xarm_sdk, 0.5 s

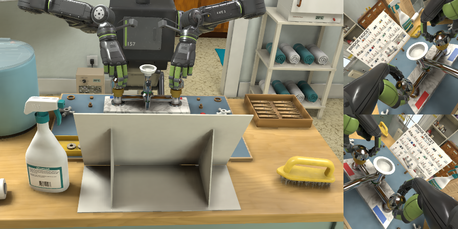R 494 -96 124, 0 0 -100, 94 34 0, 43, tips 15 16 124, 24 73 125, 7 74 125, -10 43 56, -22 42 51. L 494 107 124, 0 0 -100, -94 34 0, 43, tips 15 -16 124, 24 -74 125, 6 -74 125, -10 -43 56, -22 -42 51. Base. Camera 1774 -72 744, -86 11 -50, 9 99 7
right.set_servo_cartesian([493.6, -95.8, 123.6, -179.9, -0.3, 109.9])
right.set_gripper_position(378)
right.move_thumb(14.6, 15.8, 124.3)
right.move_index(23.6, 73.4, 125.2)
right.move_middle(6.6, 73.5, 125.3)
right.move_ring(-9.8, 42.6, 56.0)
right.move_little(-22.0, 41.9, 50.7)
left.set_servo_cartesian([494.1, 107.3, 123.9, -179.8, 0.1, -109.9])
left.set_gripper_position(378)
left.move_thumb(15.0, -15.9, 124.4)
left.move_index(24.0, -73.7, 125.4)
left.move_middle(5.9, -73.6, 125.3)
left.move_ring(-10.4, -42.6, 55.9)
left.move_little(-21.9, -41.7, 51.2)
base.move(0.0, 0.0, 0.0)

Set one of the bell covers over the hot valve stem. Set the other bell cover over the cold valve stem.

right.set_servo_cartesian([492.4, -96.1, 95.4, -179.9, -0.3, 109.9])
right.set_gripper_position(245)
right.move_thumb(16.3, 35.6, 120.3)
right.move_index(22.2, 63.4, 123.2)
right.move_middle(6.5, 63.7, 122.4)
right.move_ring(-9.9, 42.5, 56.0)
right.move_little(-21.6, 41.9, 50.7)
left.set_servo_cartesian([493.4, 107.2, 95.7, -179.9, 0.0, -109.8])
left.set_gripper_position(243)
left.move_thumb(16.0, -34.0, 121.4)
left.move_index(22.7, -63.7, 123.4)
left.move_middle(5.9, -66.5, 123.3)
left.move_ring(-10.6, -42.9, 55.7)
left.move_little(-21.5, -41.7, 51.3)
